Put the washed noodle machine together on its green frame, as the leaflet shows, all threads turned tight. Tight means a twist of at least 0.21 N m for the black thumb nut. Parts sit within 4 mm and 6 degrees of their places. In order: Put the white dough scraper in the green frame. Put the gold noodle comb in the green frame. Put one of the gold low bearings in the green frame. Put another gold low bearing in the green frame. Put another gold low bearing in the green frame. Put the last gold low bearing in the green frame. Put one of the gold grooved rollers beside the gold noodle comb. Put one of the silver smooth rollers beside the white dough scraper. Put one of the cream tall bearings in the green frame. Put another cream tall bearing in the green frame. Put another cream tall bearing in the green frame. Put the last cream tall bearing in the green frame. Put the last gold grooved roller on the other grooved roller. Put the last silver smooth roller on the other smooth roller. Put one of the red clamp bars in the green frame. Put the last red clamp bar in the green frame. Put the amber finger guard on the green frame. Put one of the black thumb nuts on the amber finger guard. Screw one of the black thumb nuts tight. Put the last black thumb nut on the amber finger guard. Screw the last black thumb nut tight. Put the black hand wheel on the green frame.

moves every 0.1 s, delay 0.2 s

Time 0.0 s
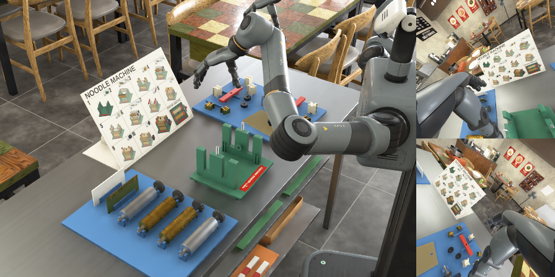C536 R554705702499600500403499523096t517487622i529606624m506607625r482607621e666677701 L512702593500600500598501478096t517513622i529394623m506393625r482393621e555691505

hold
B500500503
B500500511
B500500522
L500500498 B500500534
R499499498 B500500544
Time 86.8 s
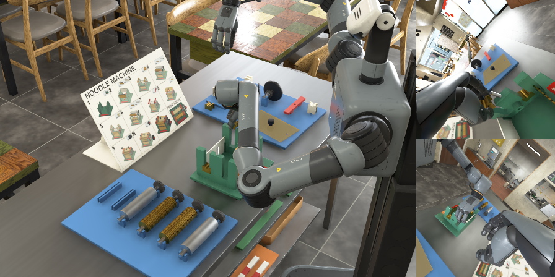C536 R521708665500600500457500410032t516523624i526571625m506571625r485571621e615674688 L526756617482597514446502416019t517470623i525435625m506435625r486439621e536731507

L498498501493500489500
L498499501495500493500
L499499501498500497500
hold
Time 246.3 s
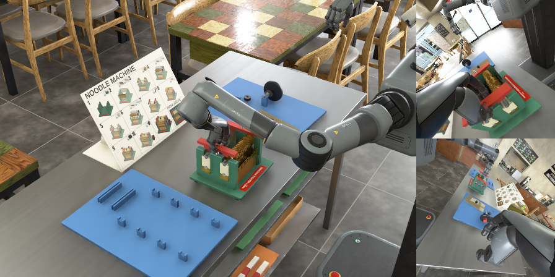C536 R638724745500600500417500444031t517523623i526570625m506570625r485570621e731690719 L511752579500600501442501419017t516469623i525435624m506435624r486436621e573718527

L500508500
L500508500
L501507500t502485495
L501506500
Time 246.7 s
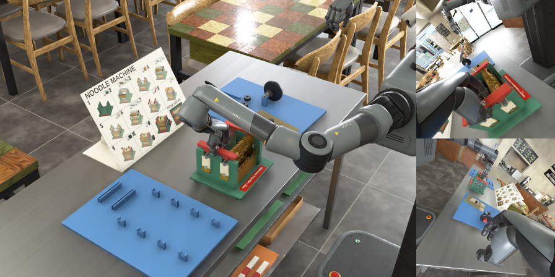C536 R638724745500600500417500444031t517523623i526570625m506570625r485570621e731690719 L511755578501600502442502418017t516469623i525435624m506435624r486436621e574718527

L500503500
hold
hold
L500501500t501489497i500506498m500503499r500502500
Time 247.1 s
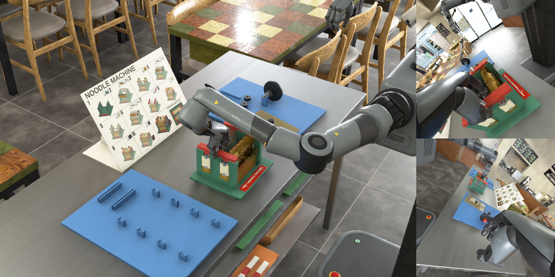C536 R638724746500600500417500444031t517523623i526570625m506570625r485570621e731690719 L511757578500600502442502418017t517469623i525435624m506435624r486436621e574719526

Lt500496499i500502500m500501500r500501500
Lt500501500i500499500m500499500r500499500
Lt500501500i500499500m500498500r500498500
Lt500501500i500498500m500498500r500497500
Lt500502500i500498500m500497500r500496500
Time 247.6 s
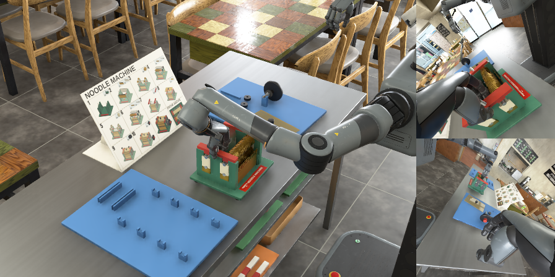C536 R638724745500600500417500444031t517523623i526570625m506570625r485570621e731690719 L511757578500600502442502418020t517470623i525434625m506434624r486436620e574719526

Lt500503500i500497500r500495501
Li500498500m500499500
Lt500501500i500500499r500496501
Li500501500
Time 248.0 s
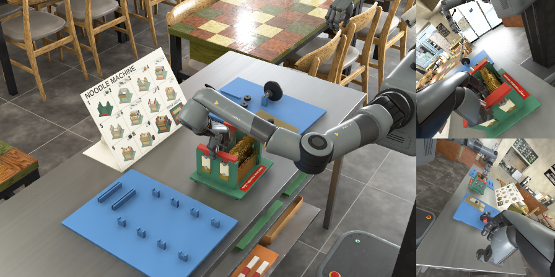C536 R638724745500600500417500444031t517523623i526570625m506570625r485570621e731690719 L511757578500600502442502418025t517473623i526431625m506431624r486433620e574719526

L500499500r500496501
L501489500
L501476500
L501462500t500502500i500499500
L501453501500499500500m500499500r500501500
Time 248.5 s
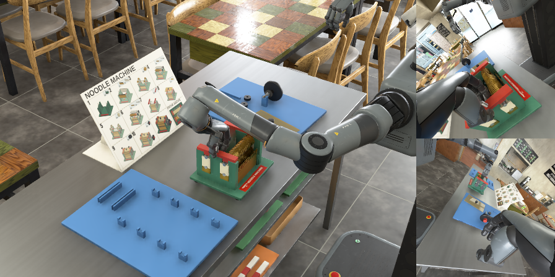C536 R638724745500600500417500444031t517523623i526570625m506570625r485570621e731690719 L512754578500600502442502418025t517473623i525431625m506432624r485429621e574718526

L506454509500496500500t500503500m500499501e500484502
L512462519500491500500
L518480529500486500500
L523498536500483500500t500503500i500497500m500497500r500497500
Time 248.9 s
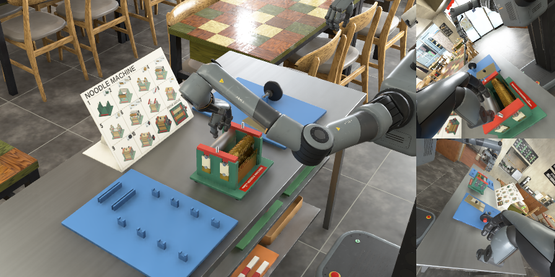C536 R638724745500600500417500444031t517523623i526570625m506570625r485570621e731690719 L513735581500600502446502416029t516476623i526431625m506431624r485430621e573713528

L525507539500482500500
L526509540500482500500
L526509540500482500500
L525508540501481500500
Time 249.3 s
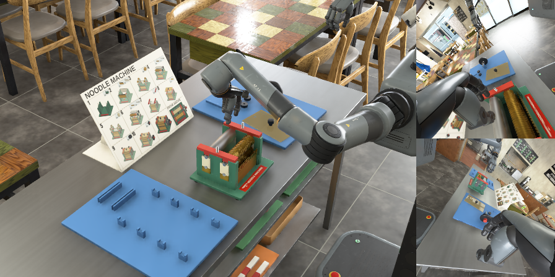C536 R638724745500600500417500444031t517523623i526570625m506570625r485570621e731690719 L523734597499600501469500405034t516478623i526428625m506428625r485427621e579707522

L525508540501481500500
L525509540501481500500
L524509540501482500500
L524509540501482500500
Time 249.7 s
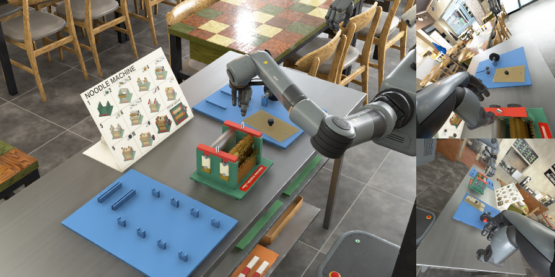C536 R638724745500600500417500444031t517523623i526570625m506570625r485570621e731690719 L535737614499600500498500400035t516479623i526428625m506428625r485427621e584700519

L525509540500481500500
L525508541500481500500
L525507541501482501500
L525508541501482501500
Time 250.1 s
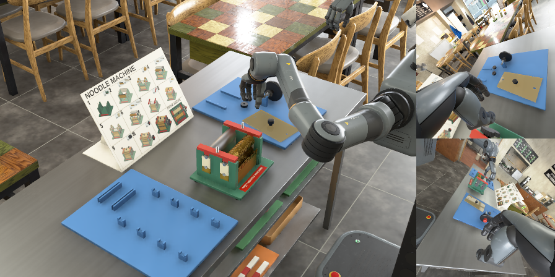C536 R638724745500600500417500444031t517523623i526570625m506570625r485570621e731690719 L545741631500600499526499403035t516479623i526428625m506428625r485427621e579706523

L526508540501482500500
L526508540500482500500
L525514539500482501500e479517550
L522522536500483501500
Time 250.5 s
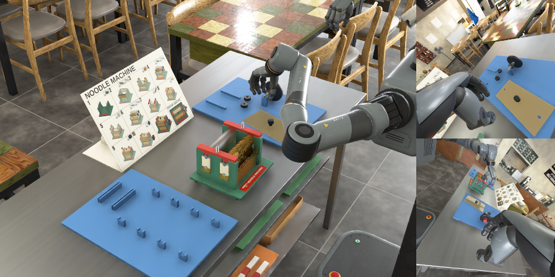C536 R638724745500600500417500444031t517523623i526570625m506570625r485570621e731690719 L556744649500600500551500414035t516479623i526428625m506428625r485427621e567717537

L516532526501488500500
L510540515501493500500
L504539505
L501534500
